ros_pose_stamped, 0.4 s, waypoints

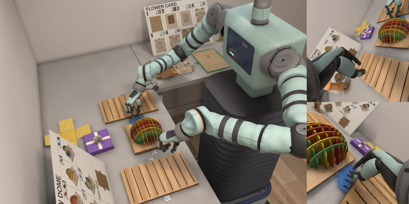R 520 -124 42, 2 28 -96, 95 29 10, 7, tips 13 22 104, 14 47 106, 5 37 62. L 486 227 170, 0 0 -100, -88 48 0, 8, tips 13 -24 104, 13 -53 105, 5 -37 63. Base. Camera 721 828 972, -22 -72 -66, -94 33 -4
right_pose: {position: {x: 0.5196, y: -0.1237, z: 0.0415}, orientation: {x: -0.584, y: -0.799, z: -0.120, w: 0.076}}
right_gripper: {position: 0.0075}
right_thumb: {thumb_x: 0.0131, thumb_y: 0.0216, thumb_z: 0.1044}
right_index: {index_x: 0.0135, index_y: 0.0467, index_z: 0.1056}
right_middle: {middle_x: 0.0055, middle_y: 0.0366, middle_z: 0.0624}
left_pose: {position: {x: 0.4860, y: 0.2267, z: 0.1701}, orientation: {x: 0.512, y: -0.859, z: -0.002, w: 0.001}}
left_gripper: {position: 0.0081}
left_thumb: {thumb_x: 0.0130, thumb_y: -0.0243, thumb_z: 0.1044}
left_index: {index_x: 0.0131, index_y: -0.0534, index_z: 0.1051}
left_middle: {middle_x: 0.0054, middle_y: -0.0365, middle_z: 0.0626}
base: {forward: 0.0000, left: 0.0000, turn_left: 0.000}

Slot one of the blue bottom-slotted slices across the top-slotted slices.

right_gripper: {position: 0.0000}
right_thumb: {thumb_x: 0.0127, thumb_y: 0.0295, thumb_z: 0.1044}
right_index: {index_x: 0.0145, index_y: 0.0417, index_z: 0.1046}
right_middle: {middle_x: 0.0055, middle_y: 0.0361, middle_z: 0.0619}
left_pose: {position: {x: 0.4859, y: 0.2267, z: 0.1701}, orientation: {x: 0.513, y: -0.859, z: -0.003, w: 0.001}}
left_gripper: {position: 0.0083}
left_thumb: {thumb_x: 0.0128, thumb_y: -0.0239, thumb_z: 0.1044}
left_index: {index_x: 0.0130, index_y: -0.0531, index_z: 0.1054}
left_middle: {middle_x: 0.0050, middle_y: -0.0366, middle_z: 0.0621}
base: {forward: 0.0002, left: -0.0001, turn_left: 0.000}
